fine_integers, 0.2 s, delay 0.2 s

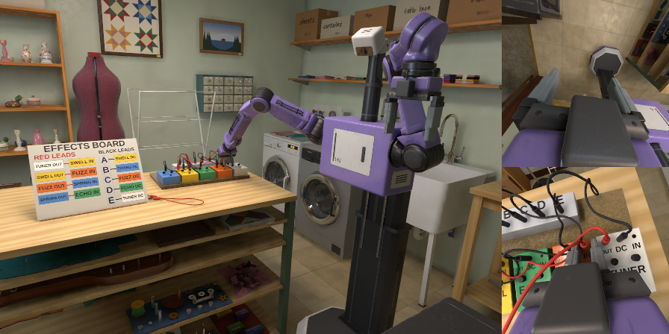R 286 -790 947, -5 -66 -75, -100 7 0, 22. L 383 393 1304, 0 0 -100, 0 -100 0, 94. Base. Camera 1085 864 1413, -49 -83 -26, -86 50 3
28588,-78958,94673,17271,-18497,6564,2238,38346,39262,130428,-31405,-1,8,9400,0,0,0

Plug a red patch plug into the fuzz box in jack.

28726,-78455,95109,17271,-18483,6569,2773,38320,39365,130363,-31414,-9,14,9400,-19,1,3
